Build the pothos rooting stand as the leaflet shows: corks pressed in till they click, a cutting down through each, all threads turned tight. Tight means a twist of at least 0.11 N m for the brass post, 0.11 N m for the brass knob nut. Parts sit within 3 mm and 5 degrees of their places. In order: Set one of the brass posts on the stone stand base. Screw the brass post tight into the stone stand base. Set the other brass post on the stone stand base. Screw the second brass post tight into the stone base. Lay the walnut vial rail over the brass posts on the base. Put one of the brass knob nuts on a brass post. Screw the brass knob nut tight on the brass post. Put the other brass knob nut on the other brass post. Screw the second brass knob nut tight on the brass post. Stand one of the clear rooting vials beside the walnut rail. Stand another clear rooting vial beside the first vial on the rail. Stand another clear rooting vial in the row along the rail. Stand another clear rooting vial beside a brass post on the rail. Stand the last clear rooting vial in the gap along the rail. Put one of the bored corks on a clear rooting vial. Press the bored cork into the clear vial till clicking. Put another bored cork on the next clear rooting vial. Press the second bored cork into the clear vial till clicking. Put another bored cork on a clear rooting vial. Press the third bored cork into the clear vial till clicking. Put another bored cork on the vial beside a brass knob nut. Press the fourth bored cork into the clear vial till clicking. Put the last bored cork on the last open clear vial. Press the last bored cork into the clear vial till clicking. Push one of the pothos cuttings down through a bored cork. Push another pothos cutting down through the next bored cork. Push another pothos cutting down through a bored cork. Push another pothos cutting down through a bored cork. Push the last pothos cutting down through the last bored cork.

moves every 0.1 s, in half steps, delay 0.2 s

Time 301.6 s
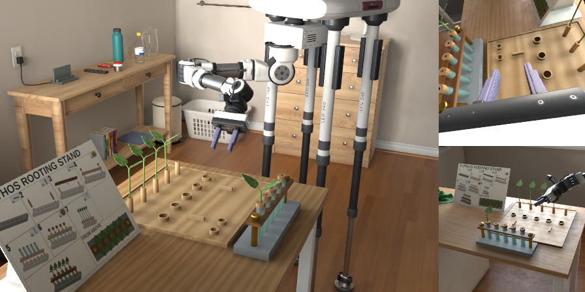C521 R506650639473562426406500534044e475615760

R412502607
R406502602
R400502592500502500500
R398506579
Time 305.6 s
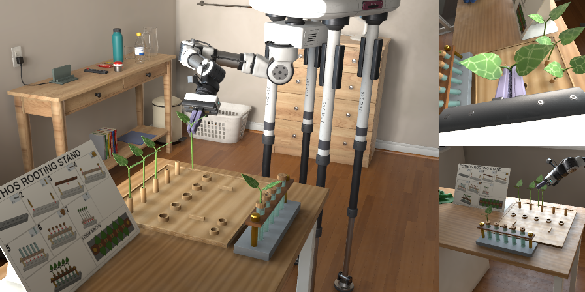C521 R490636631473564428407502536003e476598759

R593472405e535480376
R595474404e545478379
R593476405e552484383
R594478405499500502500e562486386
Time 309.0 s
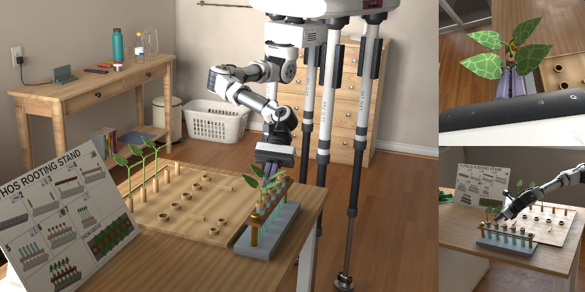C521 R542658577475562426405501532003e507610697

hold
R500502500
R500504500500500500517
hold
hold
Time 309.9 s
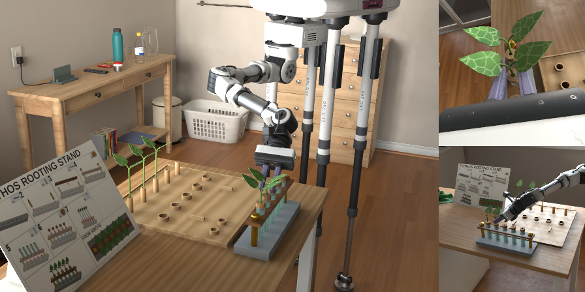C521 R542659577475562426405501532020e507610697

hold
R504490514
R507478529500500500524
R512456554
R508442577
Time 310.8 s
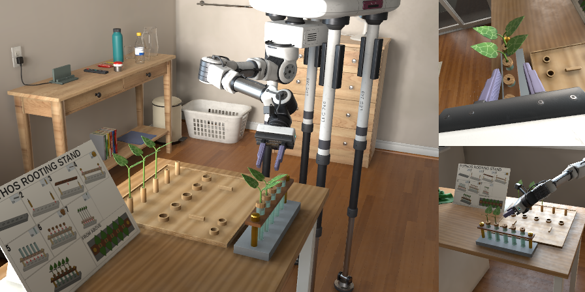C521 R540645598475562426406500533044e495600710

R396488587502502501500
R390494582
R386498577
R384500576500502500500e463496623
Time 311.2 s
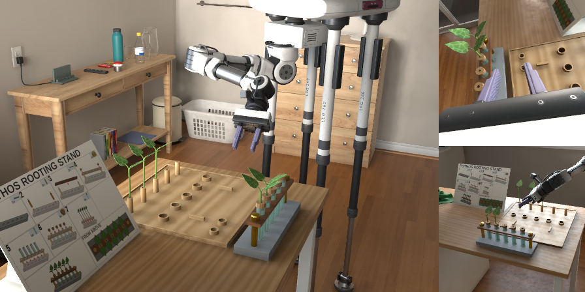C521 R520642616474562427406500534044e482597733

R384502576e473496622
R385506574e482498618
R386508572500502500500
R385512574
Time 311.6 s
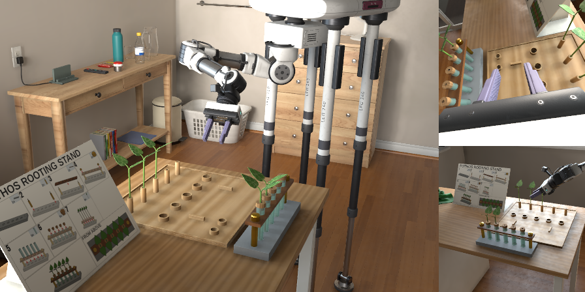C521 R497642631473562427406500534044e477597758

R388516573
R389522572502502501500
R395532568
R406540561
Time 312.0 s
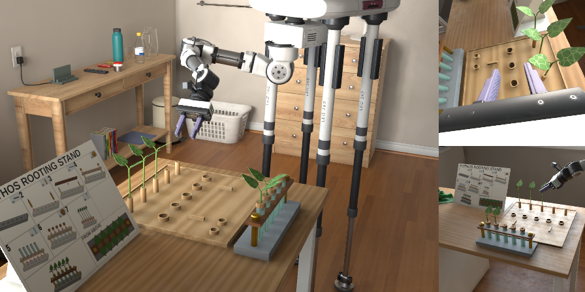C521 R474645646472563427407500536044e477598779

R436540543
R465534522
R489522508
R496508503499502502500
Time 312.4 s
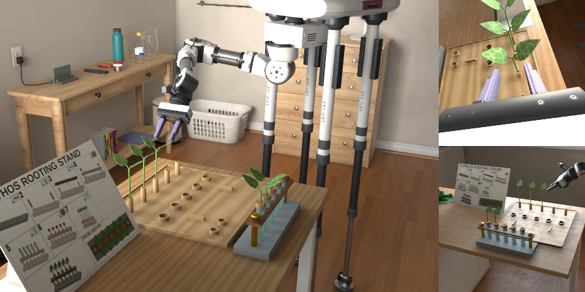C521 R461653655472563427407500536044e478601788

hold
R500500500
R499502497
R499510490499500502500
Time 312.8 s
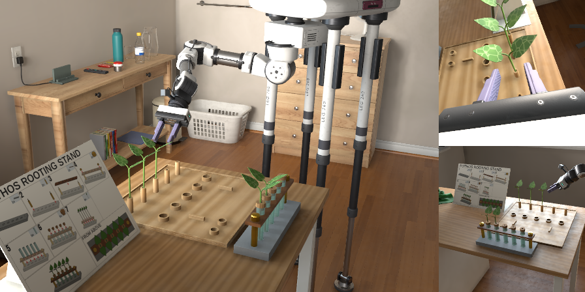C521 R460654656471562427407499537044e478602789

R496520478498500504476
R490532460498500504500
R484538450498500504500
R484534455
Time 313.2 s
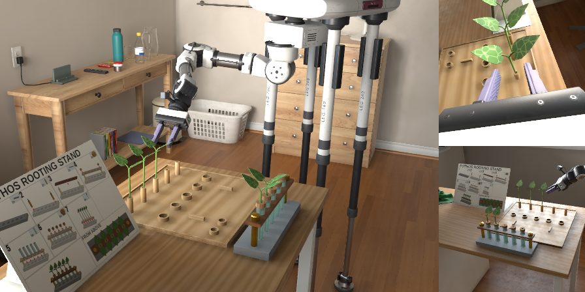C521 R459657651470561427407498537044e477607785

R486522467
R493510483
hold
R500500500
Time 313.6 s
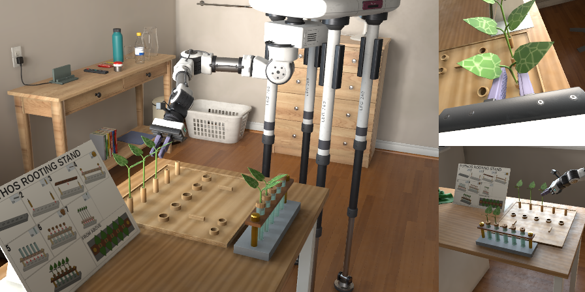C521 R456662644469560426407497536020e476611777

R500500500498500499480
hold
R500500500500500500500
hold
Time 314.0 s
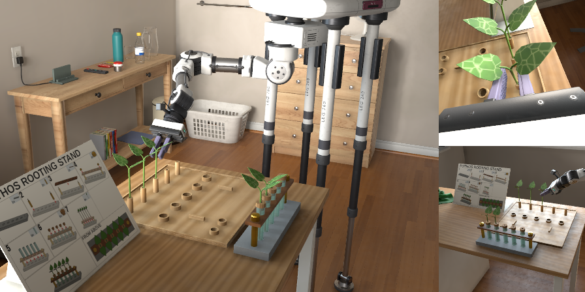C521 R457663644470560426407498536020e476612778

R500500500
hold
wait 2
R500482500
R500462500
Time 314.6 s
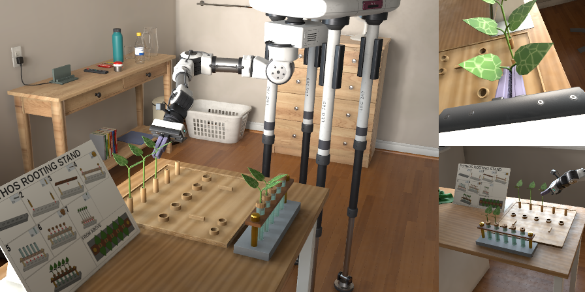C521 R456662644470560426407498536003e476611777

R502436501
R507422499
R525428488
R549446472
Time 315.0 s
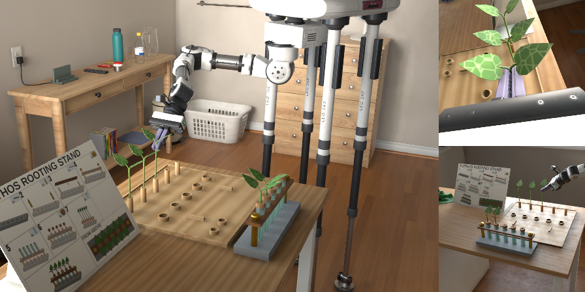C521 R457651644469560426407497536003e476603778

R579458451
R600460438501500498500
R612462431e504474418
R613466429501500498500e508474409
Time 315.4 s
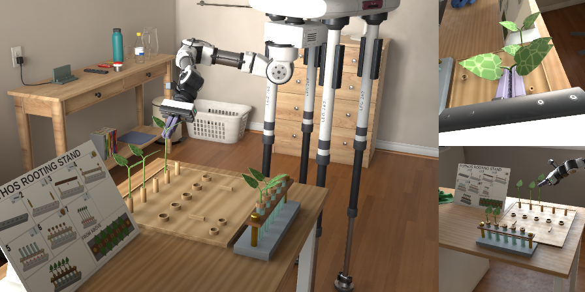C521 R471642636470560426407498536003e476598769

R616468429e514476403
R616470429
R616472429501500498500
R616472429
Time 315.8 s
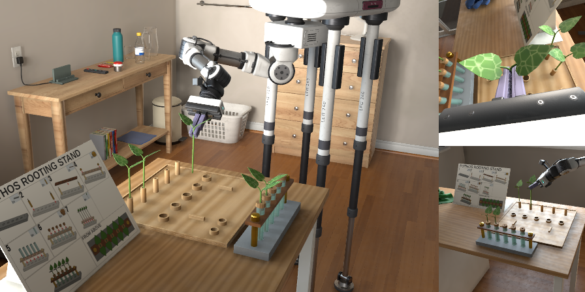C521 R494635621470561427407498537003e479593749

R616472429499500497500
R618474429e553480394
R616476429501500498500
R616476429501500498500
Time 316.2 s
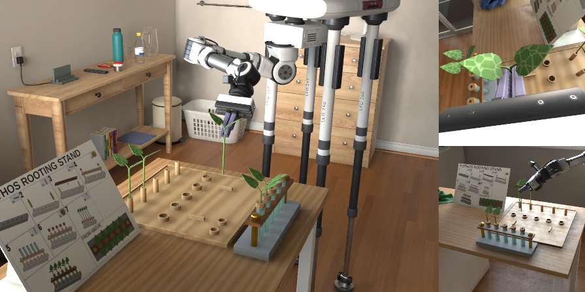C521 R517629607471562427407499537003e487589727

R612480431
R604486438
R578496453e556500439
R550504470e539498462
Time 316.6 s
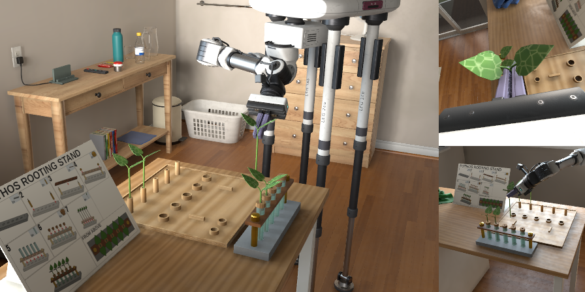C521 R540625593471562427407500537003e501588707

R521504486
hold
hold
R500500500
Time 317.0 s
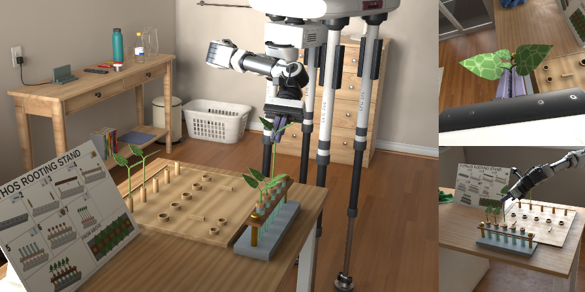C521 R547626589471562427407500537003e506588702

R500502500
R500512500501496498500
R500522500501492498500
R500528500
R500528500
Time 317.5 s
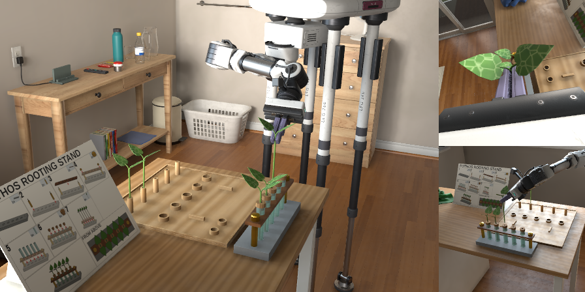C521 R547628589473563427406500534003e505589703

R500518500500498500500
hold
hold
hold
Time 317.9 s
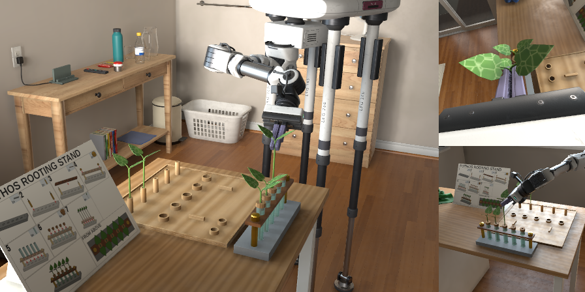C521 R547632589475563426405500533003e504591703

R500516500
R500536500
R500568500
R500590500e499540490
R500598500
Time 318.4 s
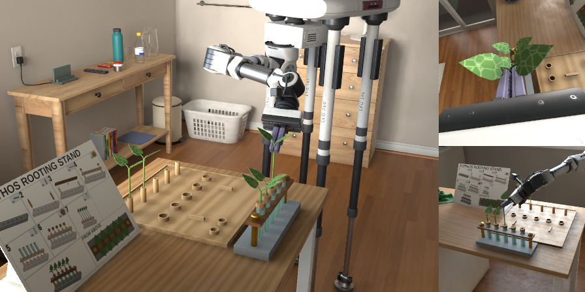C521 R547636589475563426405500533003e503595702

R500586500
R502562501
R499538502
R499518502
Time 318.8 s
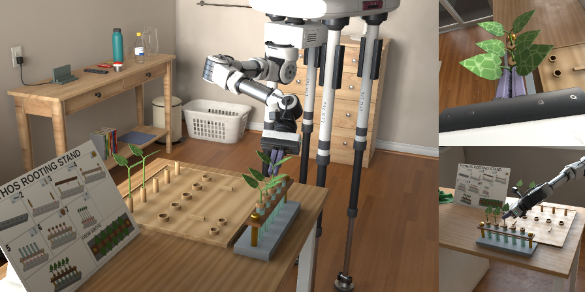C521 R547655589475563426405500533003e503604701

hold
hold
hold
hold
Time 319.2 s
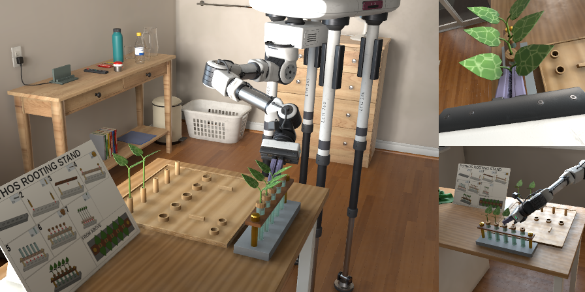C521 R547658589475563426405500533003e503605701

R501500498
R499502497
hold
R500504500500500500517
R500502500
hold
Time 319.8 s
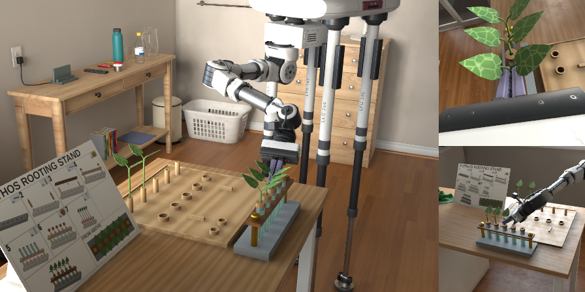C521 R547659589475563426405500533003e503605700

hold
hold
hold
hold
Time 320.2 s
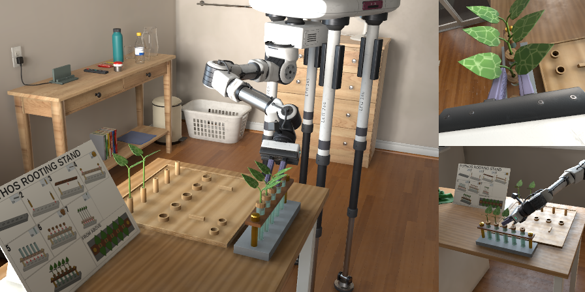C521 R547659589475563426405500533020e503605700

hold
R505490512
R508478527500500500524
R511458551
R508444570
R480440583500502500500e457450559
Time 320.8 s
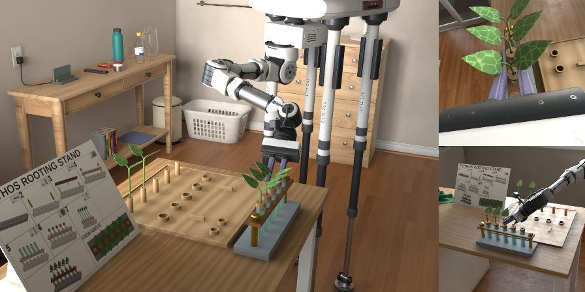C521 R548654594475562426405501532020e501603703

R445446584
R412462575
R391476564
R377488552502502501500
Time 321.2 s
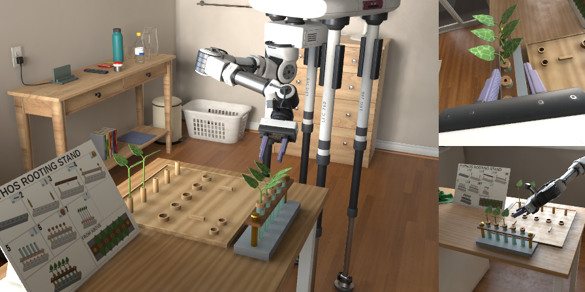C521 R542644609474562426406501533044e491594718

R373494545e456492603
R373498538500502500500e465492599
R371500537e470498597
R369502536500502500500
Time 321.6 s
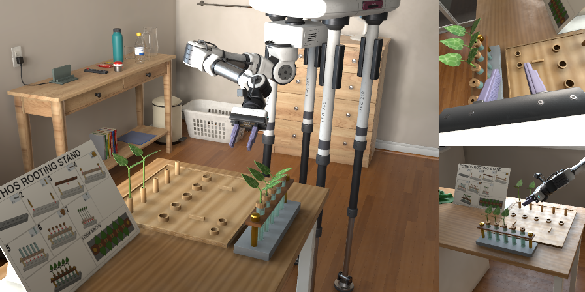C521 R517642619474563427406500534044e481593739

R369506536
R372510535500502500500
R372512535
R374518536
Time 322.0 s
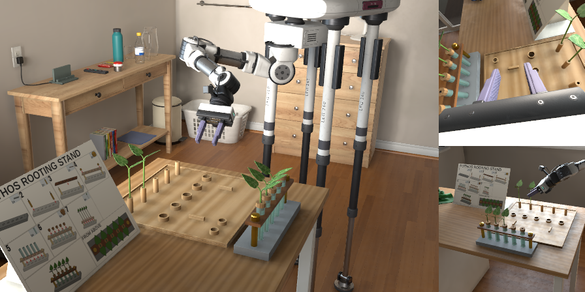C521 R491643626473563427406500535044e477594757

R376524535500502500500
R384534533
R396540528499502502500e497514526
R428540520e498514517
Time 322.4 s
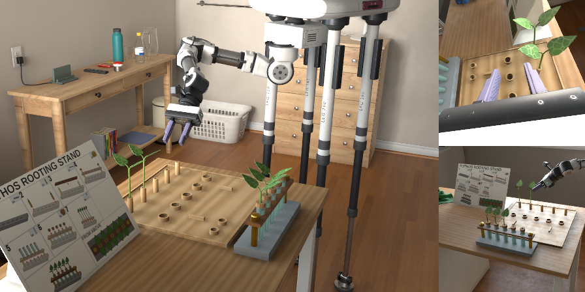C521 R466647633472563427407501536044e476597767

R462532511e497516505
R486520504e498514504
Re499508502
hold
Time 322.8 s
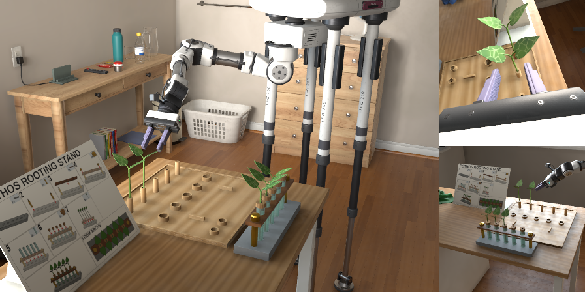C521 R453654637472562427407500536044e476600769

hold
R499508490501500503500
R496518478500500504476
R490530460497500505500
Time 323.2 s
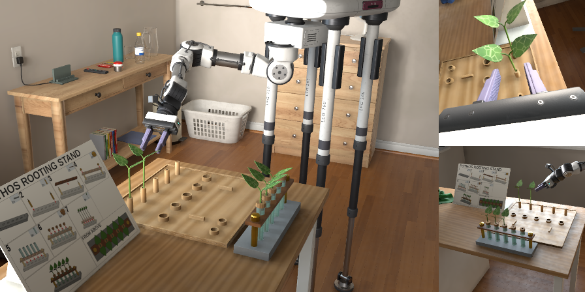C521 R453654637472562427407500536044e476600769

R485536451
R484532455499502502500
R488522468
R492510485
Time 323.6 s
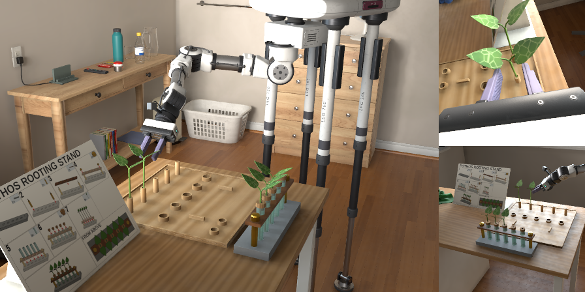C521 R450661629470561426407498536023e475606760

hold
hold
R500500500500500500480
hold
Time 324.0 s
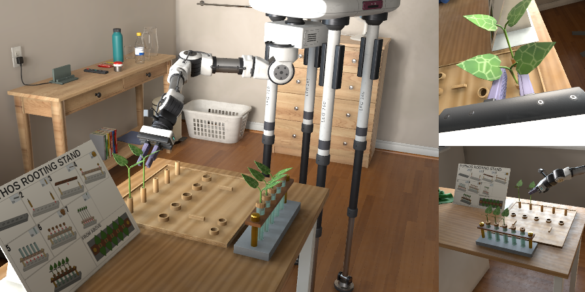C521 R449663626469561427407498537020e475608758

hold
hold
hold
hold
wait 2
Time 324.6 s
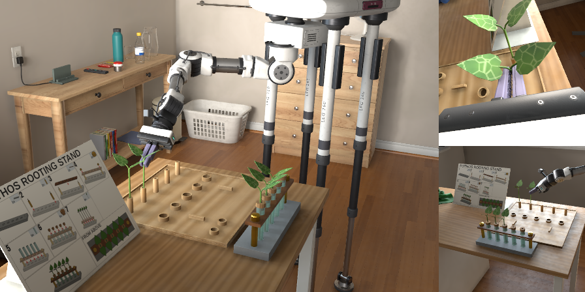C521 R449663626469561427407498537003e475608758

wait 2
R502482501
R502462501
R502434501
R507422499
R528428495
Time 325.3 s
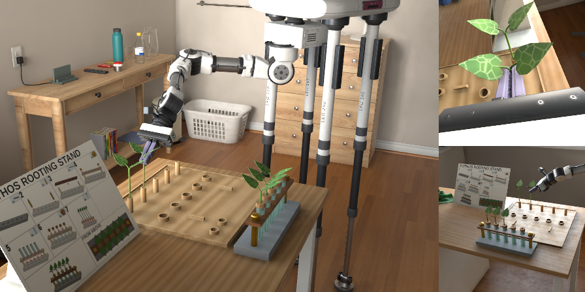C521 R449658626469561427407498537003e476603758

R554446488
R587458479e508468481
R612460470e510468469
R627462466501500498500e512470461
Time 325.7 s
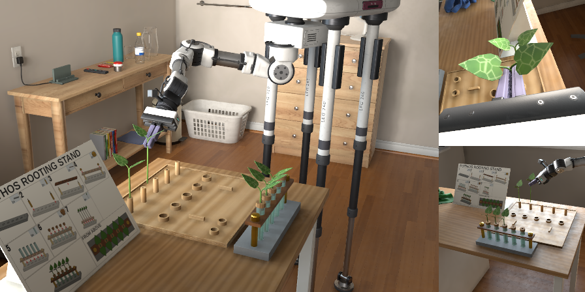C521 R457644624469561427407498537003e477595757

R632466467e515474451
R632470467e517476443
R632470467501500498500e521476436
R632470467502500496500e526476430
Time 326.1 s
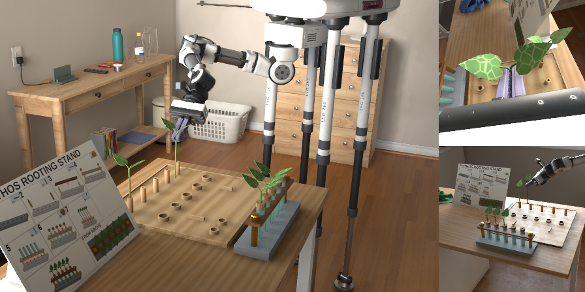C521 R485636617469561427407498537003e480590748

R632472467e533476427
R632472467e537478422
R632474467501500498500e538496418
R632476467e540512413
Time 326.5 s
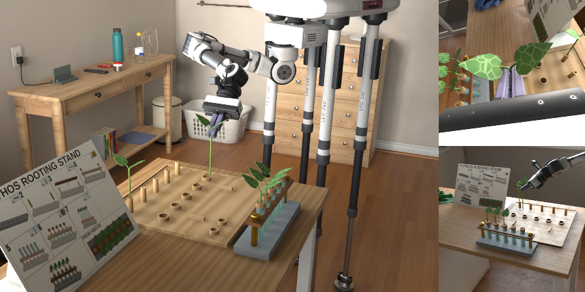C521 R508631611470562427407499537003e486585733

R631478468501500498500
R626482468
R617486472501500498500
R589496478
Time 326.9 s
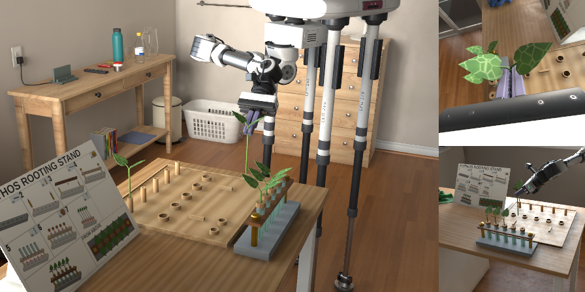C521 R535626605471563428407500537003e496585715

R556502485
R524504493
hold
hold
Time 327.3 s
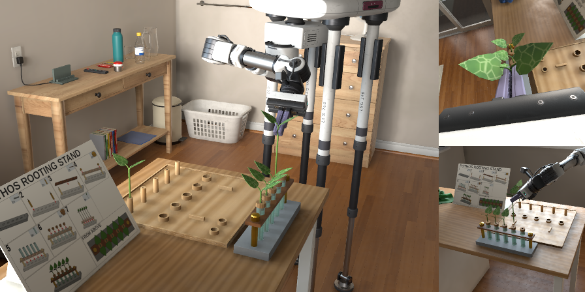C521 R551625600471563428407500538003e503585706

hold
R498514499
R499526497498500499500
R499532497
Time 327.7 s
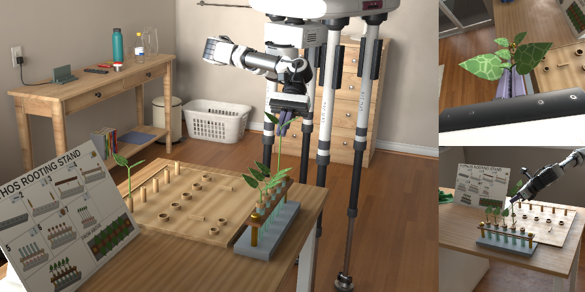C521 R551626600471563428407500537003e503586706

R500526500
R500516500
R500508500
hold
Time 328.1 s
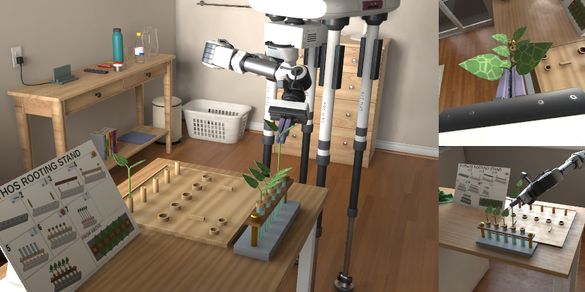C521 R551631600471563427407501537003e502589706

hold
R500514500e500498500
R500534500
R500566500
